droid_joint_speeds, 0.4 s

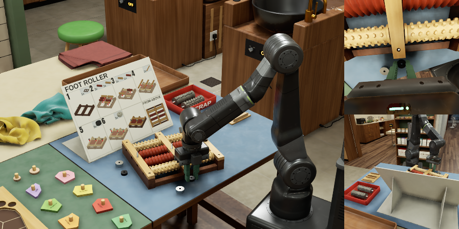R joints -45 17 108 0 55 75, 352 200 33, 0 0 -100, -50 -87 0, 21. Torso joints 299. Base. Camera -529 1541 1168, 51 -71 -48, -81 -58 -1

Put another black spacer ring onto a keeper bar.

[0.21, -0.16, -0.32, 0.00, 0.48, -0.21, 0.90, 0.000, 0.000, 0.000, 0.000]
